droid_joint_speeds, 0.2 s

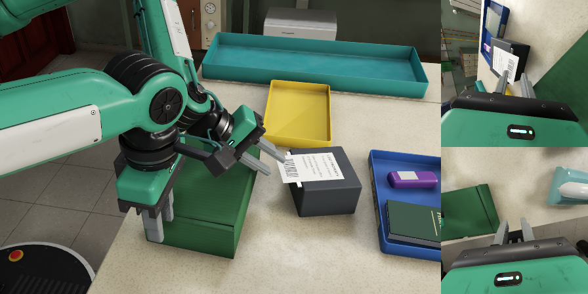R joints 118 31 -113 90 -67 84 57, 628 -158 158, -1 -1 -100, -6 -100 1, 28. L joints 112 13 -125 88 59 -64 15, 766 73 92, 74 20 -65, -62 -18 -76, 28. Torso joints 551. Camera 778 -504 586, -15 77 -63, 98 18 0

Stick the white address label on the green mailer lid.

[0.00, 0.00, 0.00, 0.00, 0.00, 0.00, 0.00, 0.75, -0.10, 0.00, 0.00, -0.23, -0.01, 0.12, -0.15, 0.74, 0.000]
